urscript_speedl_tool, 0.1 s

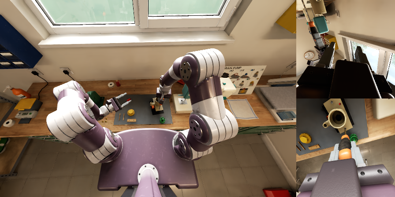R 101 637 369, 0 100 2, 100 1 -9, 29. L -153 626 381, 79 7 61, -56 -35 75, 54. Base. Camera 889, 0 86 52, 100 0 0

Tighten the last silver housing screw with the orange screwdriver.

speedl(in_tool([0.000, 0.000, 0.000, 0.00, 0.00, 0.00]), a=5) # right
rq_move(254) # right
speedl(in_tool([0.000, 0.000, 0.000, 0.00, 0.00, 0.00]), a=5) # left
rq_move(108) # left
set_base([0.000, 0.000, 0.00])
